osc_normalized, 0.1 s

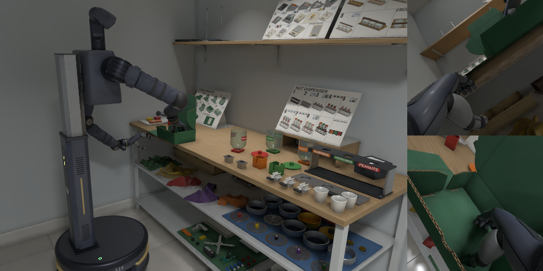R 533 23 797, 0 0 -100, 90 43 1, 72, tips 14 3 124, 21 89 125, 4 91 125, -12 92 122, -28 94 108. L 439 279 706, 85 -12 -51, -51 7 -86, 63, tips 15 -8 124, 21 -86 126, 4 -86 126, -12 -87 122, -27 -88 109. Base. Camera -497 -1687 1354, 57 78 -26, 81 -58 2

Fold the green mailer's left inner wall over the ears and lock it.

[0.000, 0.000, 0.000, 0.000, 0.000, 0.000, -0.19, 0.000, -0.012, 0.003, 0.000, 0.008, 0.002, 0.000, 0.007, 0.002, 0.000, 0.000, 0.000, 0.000, 0.000, 0.000, 0.010, 0.000, 0.081, 0.002, 0.003, 0.001, -0.32, 0.000, 0.000, 0.000, 0.000, 0.000, 0.000, 0.000, 0.000, 0.000, 0.000, 0.000, 0.000, 0.000, 0.000, 0.000, 0.000, 0.000, 0.000]
